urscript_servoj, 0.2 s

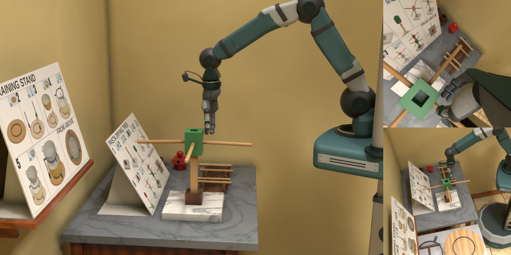R joints -21 24 100 59 87, 502 208 289, -29 53 -80, 30 -74 -60, 19, tips 15 30 125, 21 64 126, 4 64 126. Torso joints 695. Base. Camera -389 1697 754, 52 -81 -26, -84 -54 0
servoj([-0.3683, 0.4189, 1.7498, 1.0247, 1.5119])
rq_move(204)
set_thumb([0.015, 0.030, 0.125])
set_index([0.021, 0.064, 0.126])
set_middle([0.004, 0.064, 0.126])
set_torso([0.695])
set_base([0.000, 0.000, 0.0000])

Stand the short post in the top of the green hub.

servoj([-0.3660, 0.4191, 1.7437, 1.0325, 1.5082])
rq_move(203)
set_thumb([0.015, 0.029, 0.125])
set_index([0.021, 0.063, 0.126])
set_base([0.000, 0.000, -0.0003])
